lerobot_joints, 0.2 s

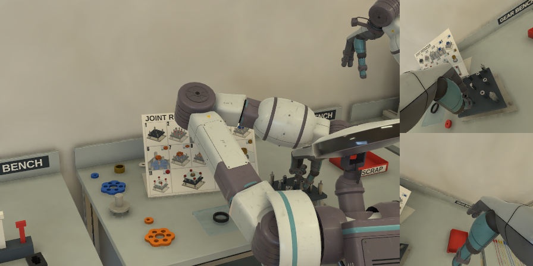R joints 149 41 -56 92 -102 113 -135, 720 -221 459, 0 0 -100, 100 0 0, 119, tips 21 -13 152, 30 130 154, 6 130 155. L joints 155 24 -95 133 86 -108 134, 538 -6 116, 4 5 -100, -86 -50 -6, 0, tips 22 -43 153, 24 -72 155, 9 -55 82. Torso joints 246. Base. Camera -961 575 959, 91 -14 -39, -14 -99 2
{"right_j1.pos": 148.6, "right_j2.pos": 41.2, "right_j3.pos": -55.7, "right_j4.pos": 92.3, "right_j5.pos": -102.4, "right_j6.pos": 113.4, "right_j7.pos": -135.3, "right_grip.pos": 100, "right_thumb_x.pos": 21.3, "right_thumb_y.pos": -13.5, "right_thumb_z.pos": 151.9, "right_index_x.pos": 30.0, "right_index_y.pos": 129.6, "right_index_z.pos": 153.6, "right_middle_x.pos": 5.7, "right_middle_y.pos": 130.2, "right_middle_z.pos": 154.5, "left_j1.pos": 155.5, "left_j2.pos": 23.5, "left_j3.pos": -94.7, "left_j4.pos": 133.5, "left_j5.pos": 86.1, "left_j6.pos": -108.3, "left_j7.pos": 134.3, "left_grip.pos": 0, "left_thumb_x.pos": 21.5, "left_thumb_y.pos": -43.1, "left_thumb_z.pos": 153.1, "left_index_x.pos": 24.3, "left_index_y.pos": -72.1, "left_index_z.pos": 155.2, "left_middle_x.pos": 9.0, "left_middle_y.pos": -54.7, "left_middle_z.pos": 81.9, "t1.pos": 246.1, "forward.pos": 0.0, "left.pos": 0.0, "turn_left.pos": 0.0}

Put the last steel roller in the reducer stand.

{"right_j1.pos": 148.6, "right_j2.pos": 41.3, "right_j3.pos": -55.7, "right_j4.pos": 92.3, "right_j5.pos": -102.4, "right_j6.pos": 113.3, "right_j7.pos": -135.3, "right_grip.pos": 100, "right_thumb_x.pos": 21.3, "right_thumb_y.pos": -13.4, "right_thumb_z.pos": 152.0, "right_index_x.pos": 30.0, "right_index_y.pos": 129.5, "right_index_z.pos": 153.6, "right_middle_x.pos": 5.7, "right_middle_y.pos": 130.2, "right_middle_z.pos": 154.5, "left_j1.pos": 155.3, "left_j2.pos": 23.6, "left_j3.pos": -94.8, "left_j4.pos": 133.7, "left_j5.pos": 85.8, "left_j6.pos": -108.3, "left_j7.pos": 134.5, "left_grip.pos": 0, "left_thumb_x.pos": 22.2, "left_thumb_y.pos": -48.4, "left_thumb_z.pos": 151.8, "left_index_x.pos": 25.1, "left_index_y.pos": -67.2, "left_index_z.pos": 153.7, "left_middle_x.pos": 9.0, "left_middle_y.pos": -54.2, "left_middle_z.pos": 82.5, "t1.pos": 246.1, "forward.pos": -0.1, "left.pos": 0.2, "turn_left.pos": 0.0}
